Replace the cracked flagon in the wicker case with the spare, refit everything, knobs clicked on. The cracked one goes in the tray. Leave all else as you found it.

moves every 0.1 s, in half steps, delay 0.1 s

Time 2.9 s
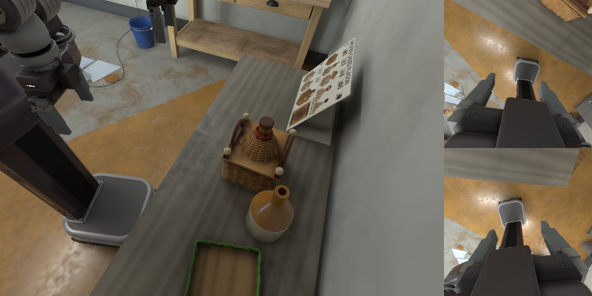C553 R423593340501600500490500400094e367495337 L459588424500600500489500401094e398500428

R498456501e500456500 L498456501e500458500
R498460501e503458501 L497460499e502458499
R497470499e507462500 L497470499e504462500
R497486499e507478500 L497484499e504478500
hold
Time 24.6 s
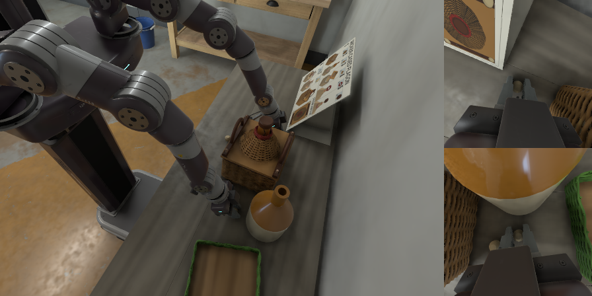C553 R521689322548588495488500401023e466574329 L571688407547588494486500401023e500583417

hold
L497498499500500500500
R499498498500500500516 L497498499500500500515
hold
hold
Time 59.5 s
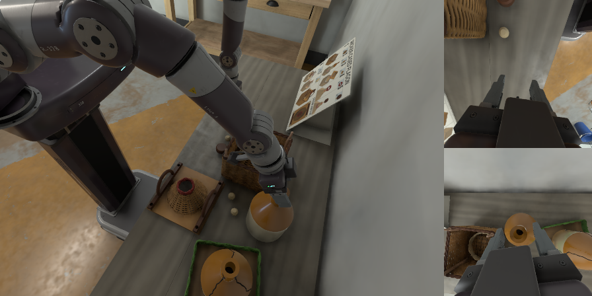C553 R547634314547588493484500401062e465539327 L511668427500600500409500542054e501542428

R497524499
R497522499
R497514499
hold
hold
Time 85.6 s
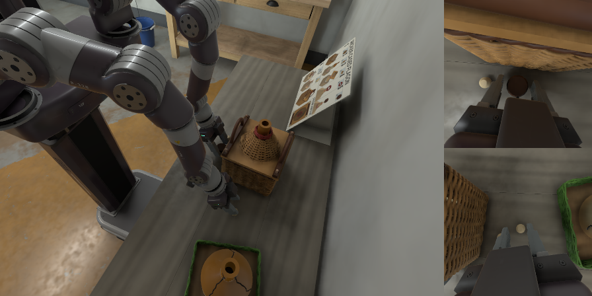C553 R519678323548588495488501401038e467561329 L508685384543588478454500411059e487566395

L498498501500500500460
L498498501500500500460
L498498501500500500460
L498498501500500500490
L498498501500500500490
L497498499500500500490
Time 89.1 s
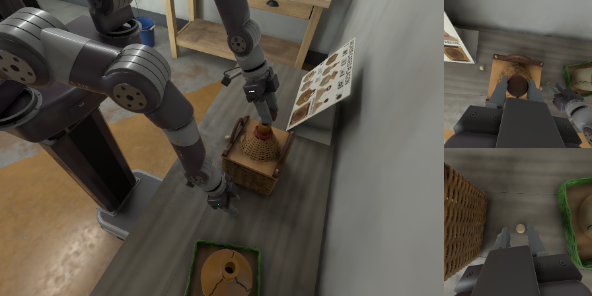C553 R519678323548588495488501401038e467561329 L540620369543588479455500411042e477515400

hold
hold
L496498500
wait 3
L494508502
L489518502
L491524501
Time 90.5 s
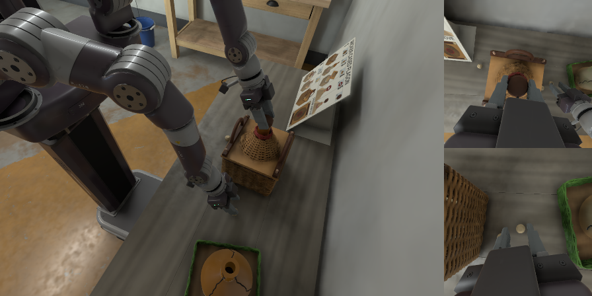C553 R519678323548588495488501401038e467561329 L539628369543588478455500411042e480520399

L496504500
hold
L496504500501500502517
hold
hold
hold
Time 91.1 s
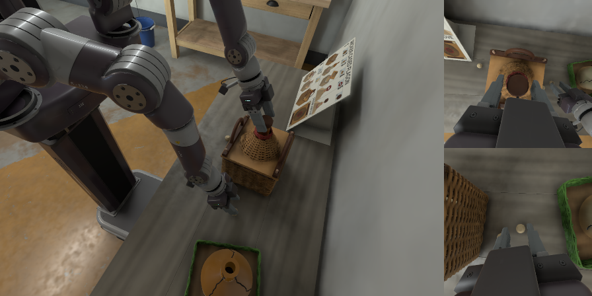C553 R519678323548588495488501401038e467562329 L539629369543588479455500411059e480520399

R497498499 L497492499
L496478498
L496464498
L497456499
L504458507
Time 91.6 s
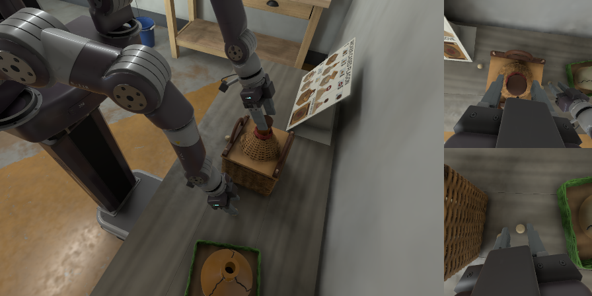C553 R519678323548588495488501401038e467562329 L538624369543588479455500411059e477516400

L522472531500492500500
L542490559500484500500
L556510578500480500500
L561524585500478500500
L559542586500478500500
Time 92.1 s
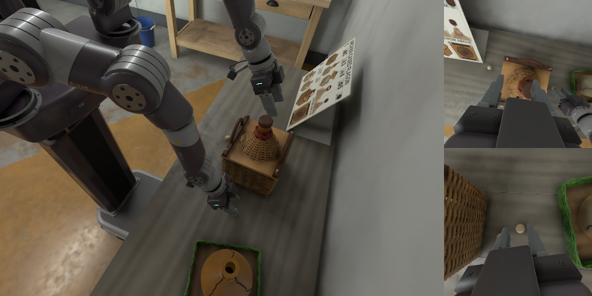C553 R519678323548588495488501401038e467562329 L550622383545588484467500405059e482517407

L551556581501480497500
L542572570501484497500
L536582560502488499478
L529592550502490499500
L525598543499490498500
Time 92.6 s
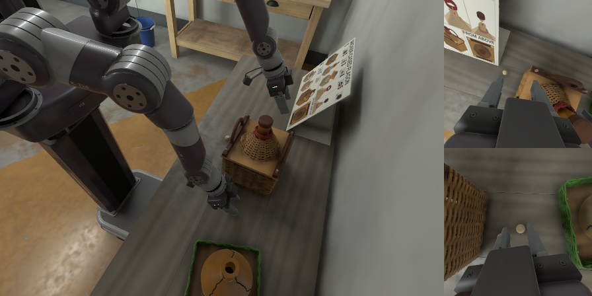C553 R519678323548588495488501401038e467561329 L562641399546588491481500402037e494535413

L520602535499492498500
L514604529501494497500
L510606524501496497500
L508600521501496497500
L505582516
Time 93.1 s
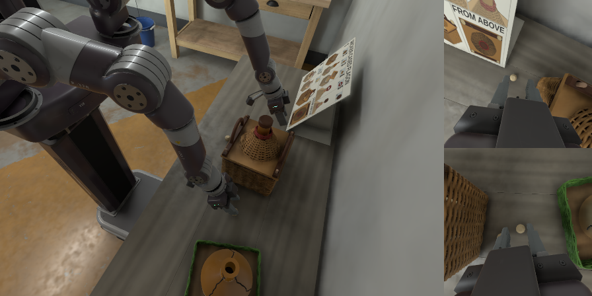C553 R519678323548588495488501401038e467561329 L567667406547588493486500401037e500561416

Re502502499 L502562511e494574506
L500530507
hold
L497496499
hold
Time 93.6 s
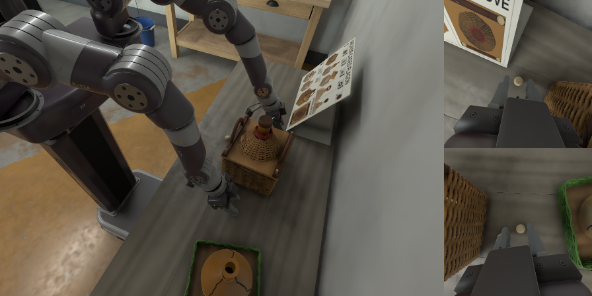C553 R519678323548588495488501401038e468561329 L568678408548588494487500401037e500571417

hold
L498498501500498500500
R503506498 L503506498
R510522494 L510522494500500500500
R512534493500502500500 L512532493500502500500
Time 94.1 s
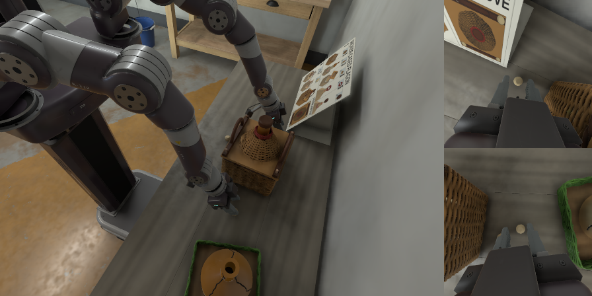C553 R520679323548588495488501401038e468564329 L569679407547588494487500401037e500574417

R508534495 L507532496
R502530499 L502528499
R497528499 L500526500
R497520499499500498500 L497520499
L497508499
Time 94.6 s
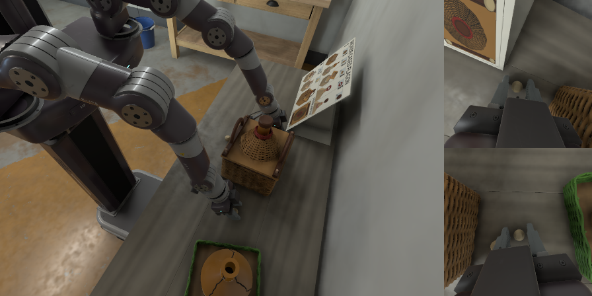C553 R521689322548588494487500401038e467573329 L571688407547588493486500401037e499584417

R498500501
hold
R497498499500500500462 L496496500500500500462
hold
hold
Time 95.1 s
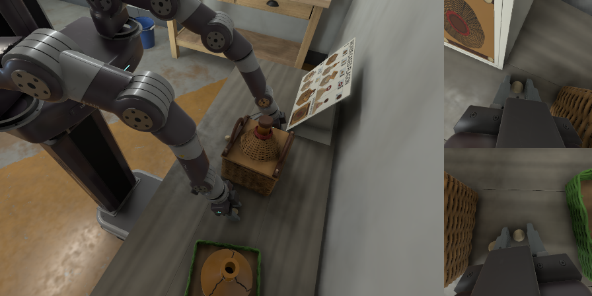C553 R521689322548588494487500401023e467574329 L571688407547588493486500401023e499584417

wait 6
R498498497
hold
R497498499
hold
R498494501 L497494499
R501476502500498500500 L497474499
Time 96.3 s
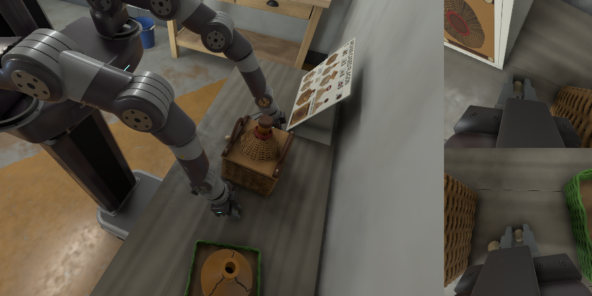C553 R521689322548588494487500401023e467573329 L571688406547588493486500401023e499584417

R508456505 L499448498
R521434515500496500500 L498420497
R535420525500494500500 L496404493500502500500
R544410529500494500500 L498394485
R547410529500494500500 L498396478501504502500
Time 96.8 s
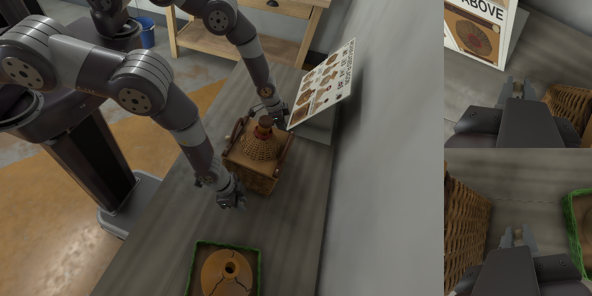C553 R527674326548588495490500400023e468559332 L570671405548587493486500401023e500563416

R543420527500494500500 L497412469501506502500
R537436524501494502500 L497432462501508502500
R534442524501494502500 L498442459500508500500
R544436529500494500500 L496444441500512500500
R556430536499494498500 L494444419500516500500
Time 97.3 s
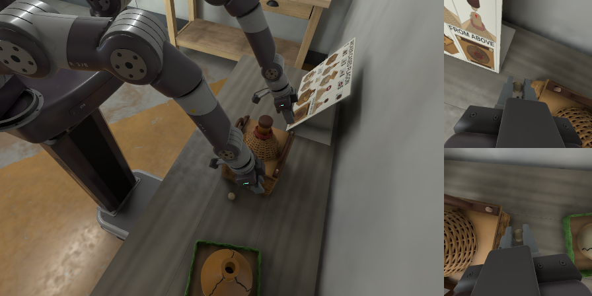C553 R540653333548588499497500400023e468548336 L570650394547588490478500402023e497548411

R560434538499494498500 L493450417500516500500
R553448535502494499500 L493460429498512501500
R538472526502494499500 L494482449498508501500
R517500513 L497504476500506500500
R505508504 L497510492
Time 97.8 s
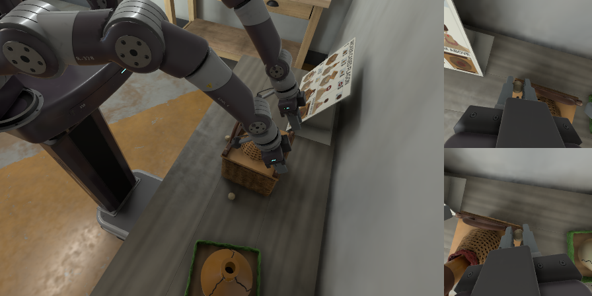C553 R552643341548588501501500400023e469550340 L569642379545588485469500405023e495544404

L496504498
hold
R496498500
hold
R496506500 L497506499
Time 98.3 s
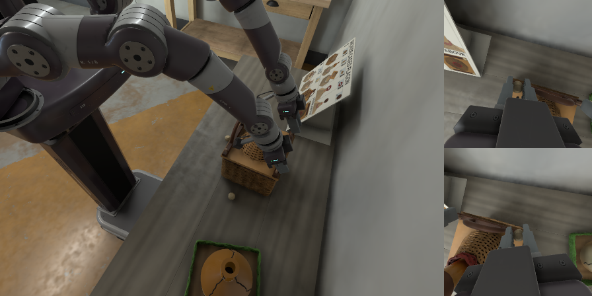C553 R552644341548588501501500400023e469551340 L569644379545588485468500405023e495545404

R493514500 L494514499
R493520500 L494518499
R494522499 L496518498
R494520499 L497518499
R496520500 L497518499
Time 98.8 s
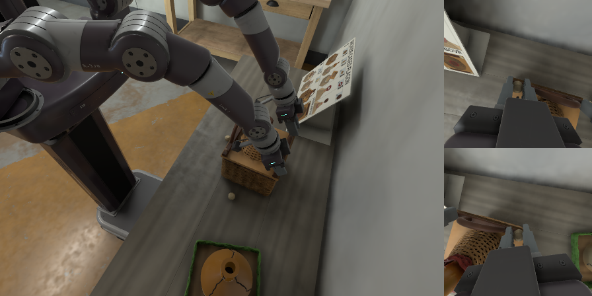C553 R551649341548588501501500400023e469555340 L568649379545588485468500405023e496549403

R497520499 L496518500
R497524499 L496520500
R497524499 L496522500
hold
R497510499 L496506500
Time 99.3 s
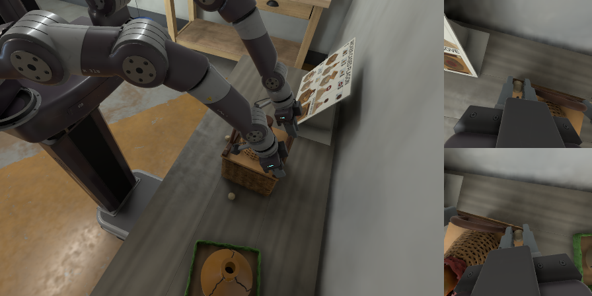C553 R551651341550587501501500400023e469557340 L568650379547587484469500405022e496551403

R497494499 L496492500
R497490499 L496488500
hold
hold
R497490499499500498516 L496488500501500497516
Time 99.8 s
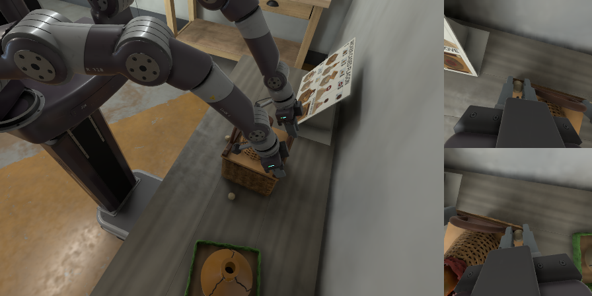C553 R552651341548588501501500400023e469555340 L568650379545588485469500405022e496549403

R497490499 L497488499
L497488499500500500500
hold
R497496499 L497494499
R497484499 L497476499
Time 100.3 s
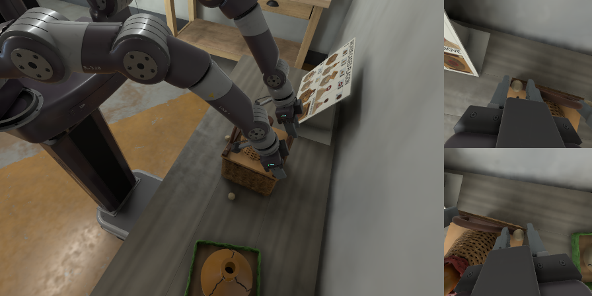C553 R551650341548588500501500400039e469554340 L568648379545588485469500405038e495548403

R494476499 L488462503
R487482499 L465456512
R476492499 L441462523
R460500497 L419472532500498500500
R446506494e496488498 L407482537e474438512
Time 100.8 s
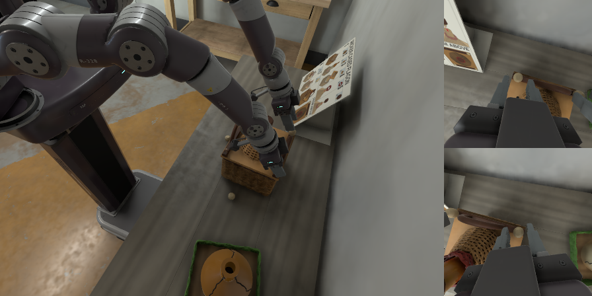C553 R548646341548588500501500400039e468548340 L560639382546588485469500405038e490534406

R435508491500502500500e491492496 L401486539501498502500e477444512
R428510491 L402492540501498502500
R425514490501502502500 L401498541
R430518490 L402506540501496502500
R434528492500502500500 L406522538
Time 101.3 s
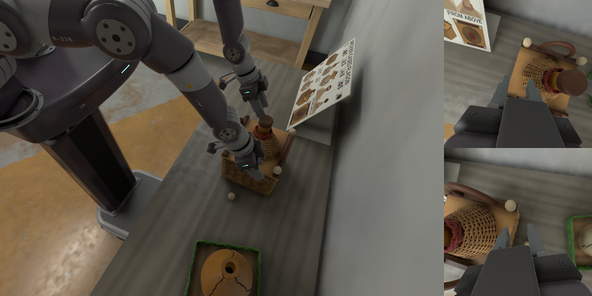C553 R531650339548588500500500400039e463542338 L535637393546587486471500404038e482522409

R440540495 L413542534
R449550494498502501500e518520498 L424562529500498500500e502518503
R459558495 L438578522
R469564496 L456590516500498500500e535588492
R479566497e506532498 L466596510e539596490
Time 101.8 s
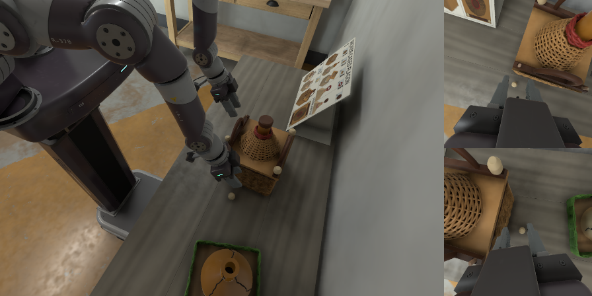C553 R518663337548588499499500400039e465549338 L516653401546588487473500404038e486536410

R486562497 L479596504
R490556499 L485592502
R493542500 L491570501
R494526502 L494546499
R497512499 L497522499
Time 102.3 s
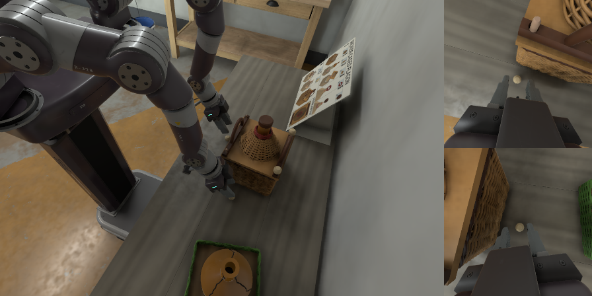C553 R515677337548588499499500400039e467561338 L512676402546588487473500404038e491557408

hold
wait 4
L499498498
hold
L499498498
hold
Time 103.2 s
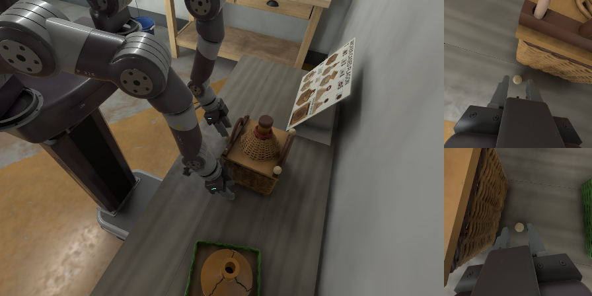C553 R515678337548588499499500400039e467561338 L512677402546588487473500404038e491558408

hold
R509512499 L508514497
R519526497 L517530494
R515532498 L515534493
R509530499502502499500 L507532496
R500528500 L499530498
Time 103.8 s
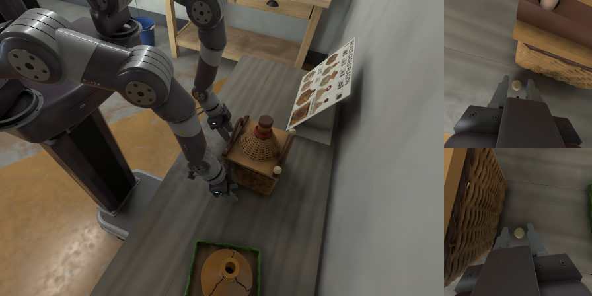C553 R519685337548588499498500400039e467569338 L516685400546588487473500404038e492565408

R496524500 L496524500
R496514500 L497514499
R497504499
L497498499
R499498498500500500462 L497498499500502500462
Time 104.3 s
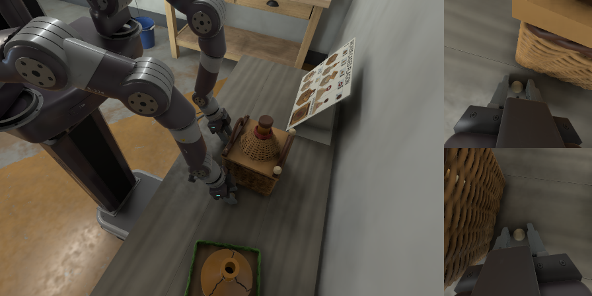C553 R519689337548588499498500400038e467572338 L515688400546588487473500404038e492569408

hold
hold
hold
hold
hold
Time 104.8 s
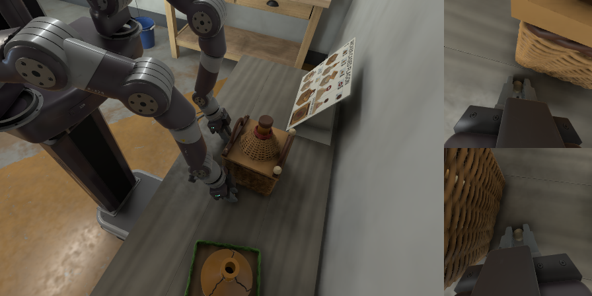C553 R519689337548588499498500400023e467572338 L515689400546588486472500404022e492569408

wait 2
R497472502500498500500 L497472499
R495444503 L497444499
R494418509500498500500 L497418499
R494402513500498500500 L500402500
R493394519500496500500 L502392499
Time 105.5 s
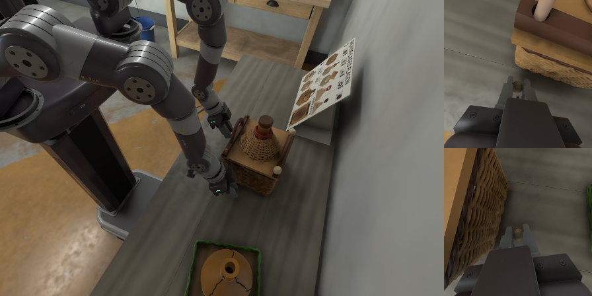C553 R518676338549587500499500400023e467557339 L515676400546588486472500404022e491553408

R492392521500494500500 L503390498
R489394528501494502500 L508392497
R487400536501492502500 L516396495
R485418547500488500500 L528412492
R483442556500486500500 L536436489
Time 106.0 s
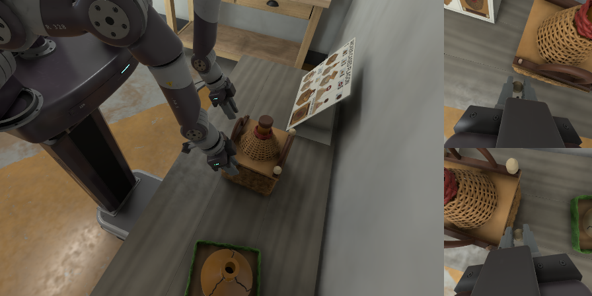C553 R516647347549587503507500400023e460533343 L519646400546588487472500404022e483527410

R481464564501486502500 L549460488500498500500
R479480565501484502500 L553482486
R486498545 L539502490
R491512520500494500500 L516514495
R494512506 L502510499
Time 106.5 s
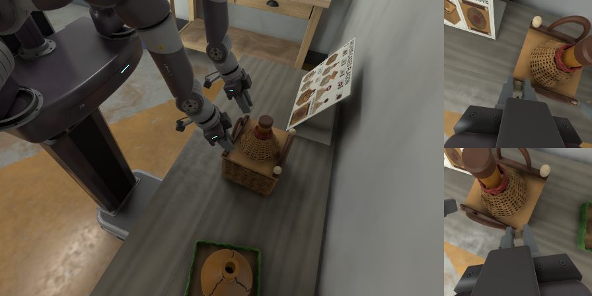C553 R512643359547588508516500401023e457529350 L529642397546588487473500404022e484526410

hold
hold
L496498498
hold
R499500498 L499500498
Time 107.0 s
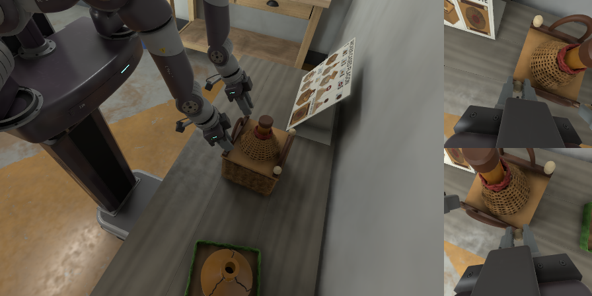C553 R512644360547588508517500401023e457530350 L529643397546588487473500404022e484526410

R499508498 L500508500
R500516500 L498516501
R498520501 L497522499
R497518499 L497522499
R497518499 L497520499
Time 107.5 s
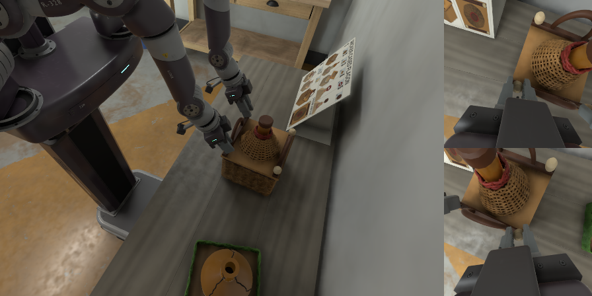C553 R512648360547588508517500401023e459533351 L529647397546588487473500404022e486530410

R497518499 L497520499
R497518499 L497518499
R497524499 L496522500
L496524500
R499516498 L496518498
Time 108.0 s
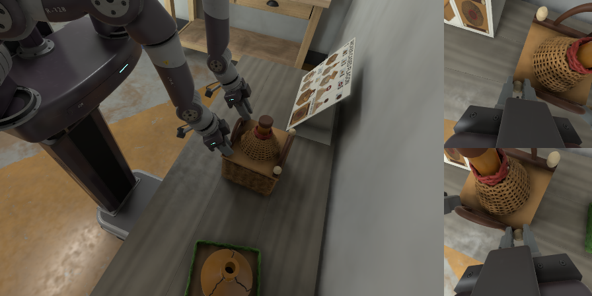C553 R512651360549587508517500401023e460536351 L530650397548587487473500404023e487533409

R499502498 L496504498
R499490498 L496490498
R499486498 L496488498
hold
R496490500
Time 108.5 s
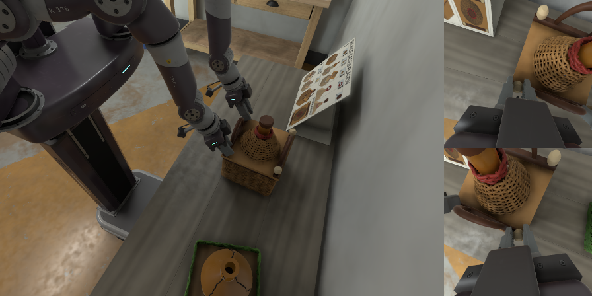C553 R513650360547588508517500401023e459534351 L530650397546588487473500404022e486532409

hold
L496492500
hold
hold
R497492499501500497515 L494494499500500500516
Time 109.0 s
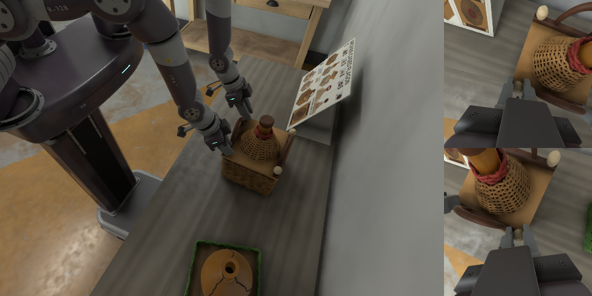C553 R512650360547588508517500401023e459534351 L530649397546588487473500404022e486531410

hold
hold
hold
R498496497 L499494498
R495482496 L499476498
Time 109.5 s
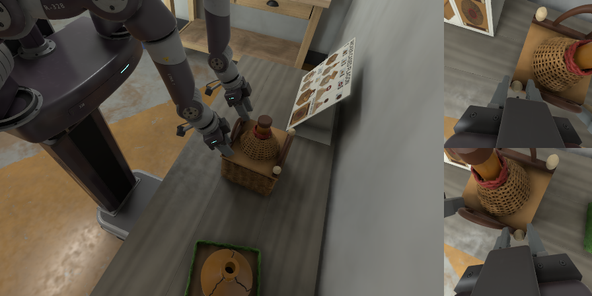C553 R512649360548588509517500401038e459533351 L529648397546588487473500404038e486531410

R484468493499502503500 L492456503502500503500
R460460485498502508500 L475442513503498508500
R439454475497504511500 L458438527503496512500
R424452465498506515500 L441448537502494515500
R423452464496506517500 L436462541503492517500
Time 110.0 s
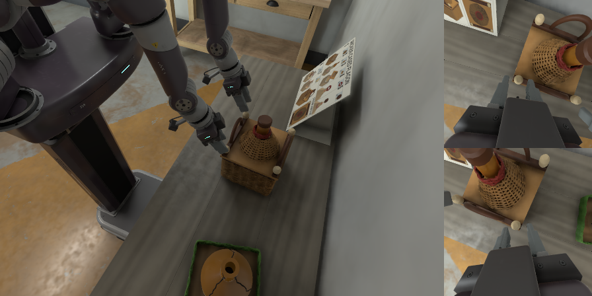C553 R503640356543590507515500401038e452521348 L523636401540591489475500403038e478517414

R437460471497506514500 L444476535503492512500
R455474481499504510500 L459486526503494508500
R476488489 L480496513
L493500504
hold
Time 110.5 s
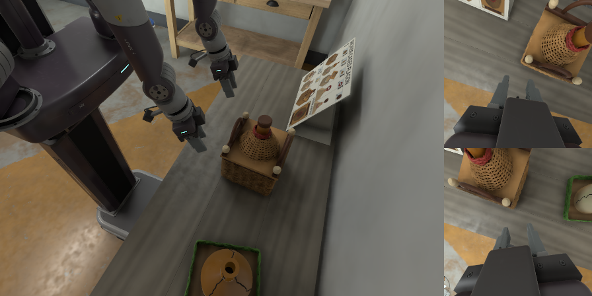C553 R491632351535594504511500401038e446513345 L513632408534594493480500402038e474512417

hold
hold
hold
L496498500
L496498500
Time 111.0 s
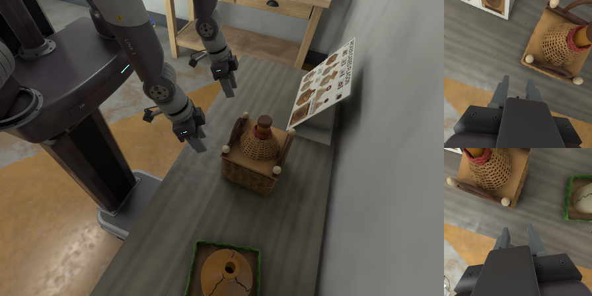C553 R491632351535594504511500401038e446513345 L513632408534594493480500402038e474512417

hold
hold
hold
hold
hold
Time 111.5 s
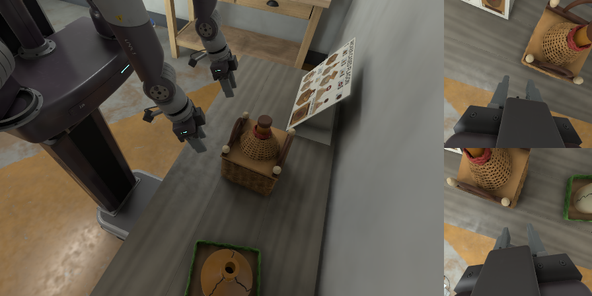C553 R492632351535594504511500401038e446513345 L513632408534594493480500402038e474512417

hold
hold
hold
hold
hold
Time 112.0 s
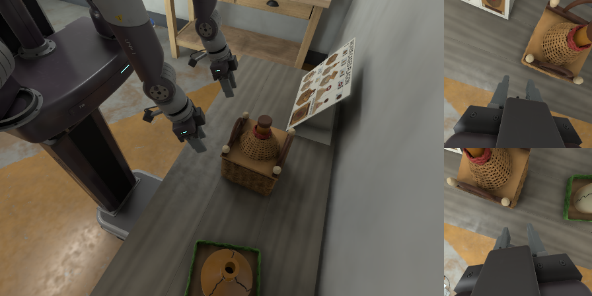C553 R492632351535594504511500401038e446513345 L513632408534594493480500402038e474512417

done
